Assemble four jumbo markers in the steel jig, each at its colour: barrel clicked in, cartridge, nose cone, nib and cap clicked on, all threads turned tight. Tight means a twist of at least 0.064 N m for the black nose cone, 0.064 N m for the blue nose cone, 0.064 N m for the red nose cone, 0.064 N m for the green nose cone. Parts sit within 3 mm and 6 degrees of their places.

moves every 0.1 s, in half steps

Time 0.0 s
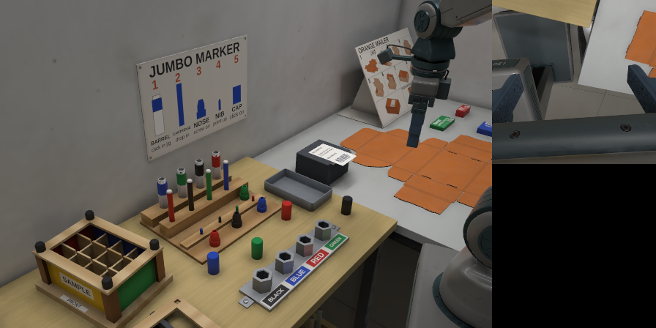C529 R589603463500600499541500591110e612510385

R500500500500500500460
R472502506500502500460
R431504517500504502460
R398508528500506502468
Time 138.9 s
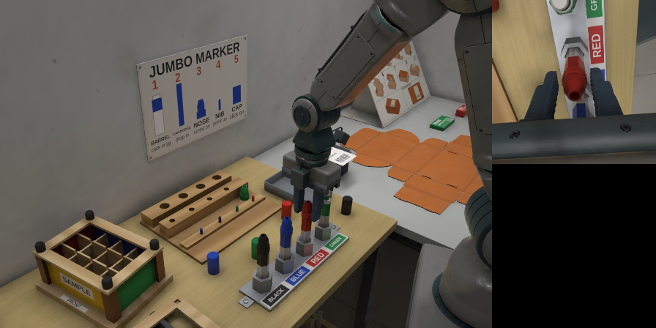C529 R532639441500600500572500430033e571514398

R500500500500382500500
R500500500500384500500
R500500500500384500500
R500500500500384500500
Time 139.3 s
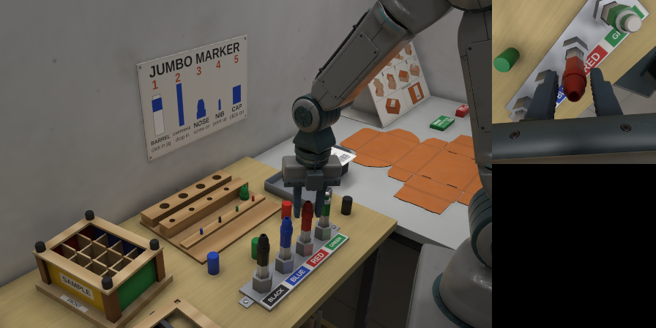C529 R532639441500600500600500505033e573514400

R500500500502382500500
R500500500502382500500
R500500500500384500500
R500500500500384500500
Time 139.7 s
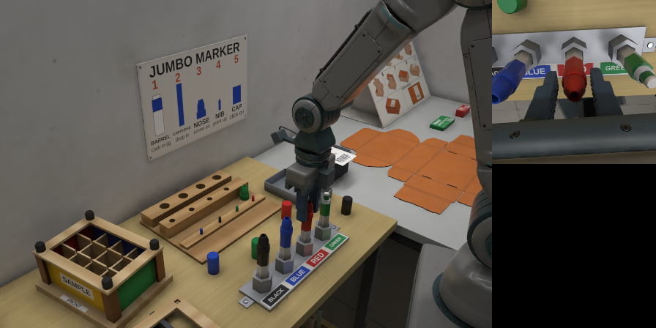C529 R532639441500600500556500583033e575514403

R500500500500384500500
R500500500500382500500
R500500500500382500500
R500500500500384500500
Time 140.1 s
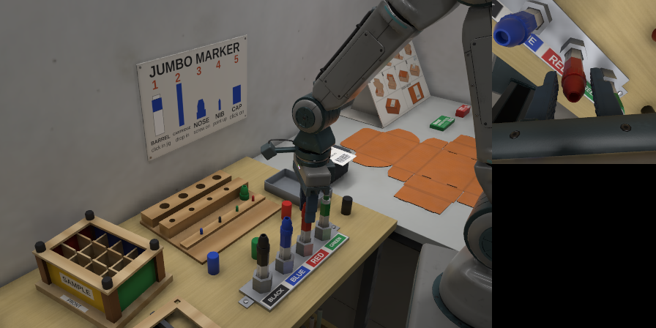C529 R532639441500600500476500597033e577514405

R500500500500384500500
R500500500502382500500
R500500500502382500500
R502498500500384500500
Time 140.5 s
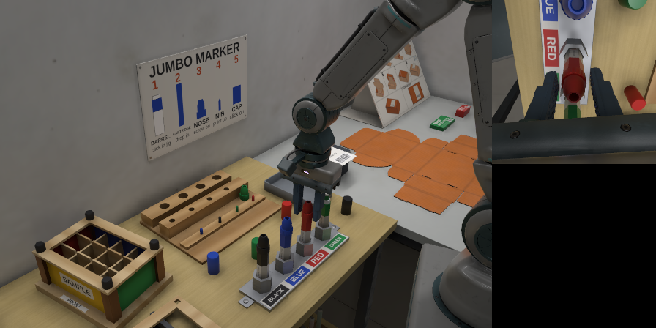C529 R532639440500600500413500548033e579514407

R500500500500384500500
R500500502500384500500
R500500500500382500500
R500500500500386500500
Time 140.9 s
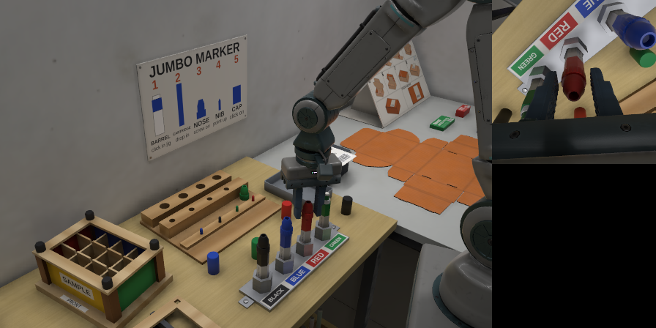C529 R532639441500600500405500469033e580514409

R500500500500406500500
R500500500500430500500
R500500500500444502500
R500500500500446500500
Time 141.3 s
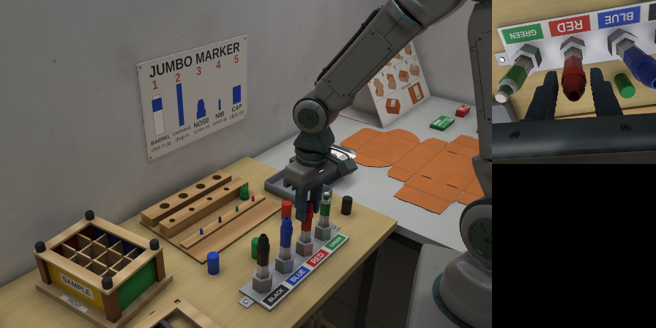C529 R532639441500600500428500430033e582514411

R500500500500458500500e511502517
R500500500500478500500
hold
hold
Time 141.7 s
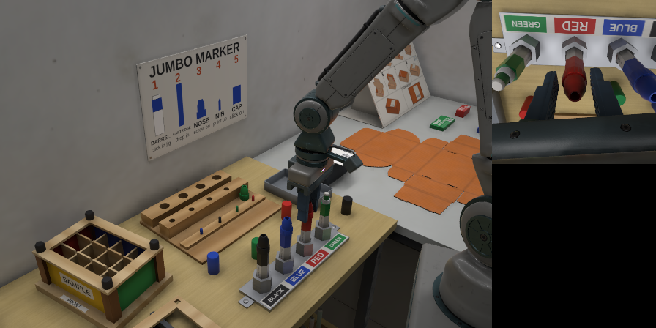C529 R532639441500600500444500417033e583514413

hold
R500500500500502500488
hold
R500500500
hold
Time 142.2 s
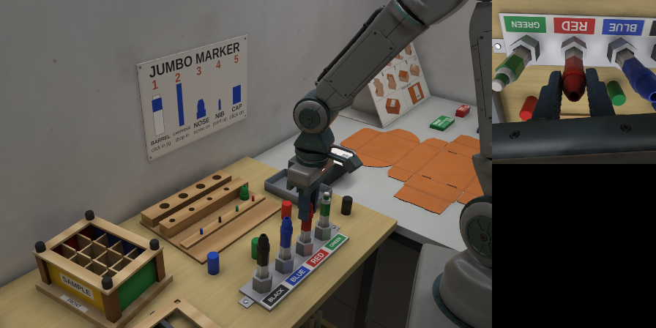C529 R532639441500600500443500418024e583514413

R500500500500524500500
R500502500500566500500
R500502500500598500500
R500504500500610500500
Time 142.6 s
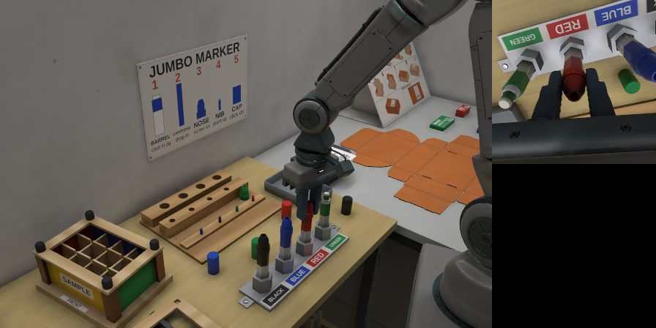C529 R532639441500600500422500438024e582514411

R500504500498612500500
R500504500498612500500
R500504500500614500500
R500504500500614500500
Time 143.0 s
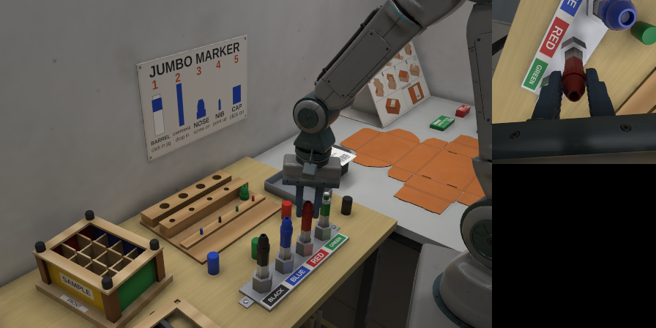C529 R532639441500600500401500512024e580514409

R500504500500612500500
R500504500498612500500
R500504500498612500500
R500504500498612500500
